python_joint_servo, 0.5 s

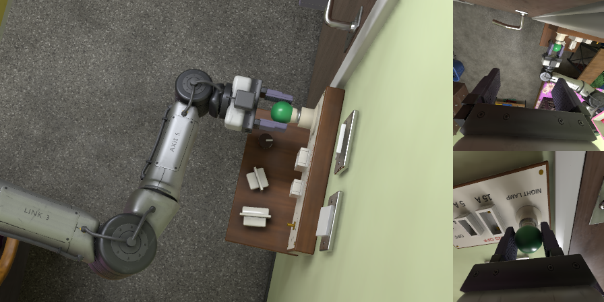R joints 68 13 -103 93 -23 -86 -73, 606 19 202, 100 0 -1, 0 100 2, 44. L joints 121 24 -106 67 117 -98 42, 607 165 511, 0 0 -100, 0 -100 0, 94. Torso joints 390. Camera 570 -274 1393, -4 17 -99, 98 21 -1
right.servo_j([1.194, 0.224, -1.802, 1.628, -0.405, -1.507, -1.275])
right.gripper.move(0.044)
left.servo_j([2.110, 0.413, -1.850, 1.175, 2.042, -1.717, 0.728])
left.gripper.move(0.094)
torso.move(0.390)

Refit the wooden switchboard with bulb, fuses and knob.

right.servo_j([1.002, 0.242, -1.552, 1.626, -0.555, -1.406, -0.561])
right.gripper.move(0.041)
left.servo_j([2.109, 0.413, -1.850, 1.175, 2.041, -1.716, 0.728])
